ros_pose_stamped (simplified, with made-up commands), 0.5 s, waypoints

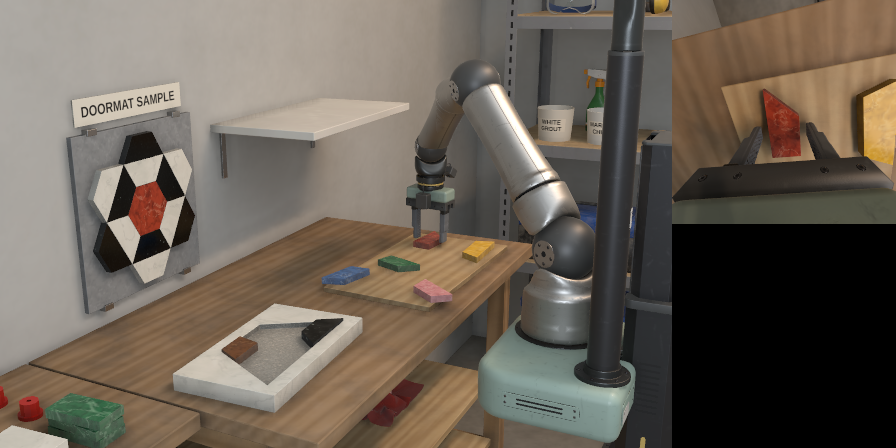R 465 -390 885, 0 0 -100, -99 12 0, 62. Camera -307 1464 1490, 47 -84 -28, -88 -48 -2
pose: {position: {x: 0.4652, y: -0.3895, z: 0.8851}, orientation: {x: 0.663, y: -0.749, z: 0.002, w: 0.001}}
gripper: {position: 0.0624}

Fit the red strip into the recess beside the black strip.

pose: {position: {x: 0.4650, y: -0.3895, z: 0.8854}, orientation: {x: 0.663, y: -0.749, z: 0.002, w: 0.001}}
gripper: {position: 0.0335}
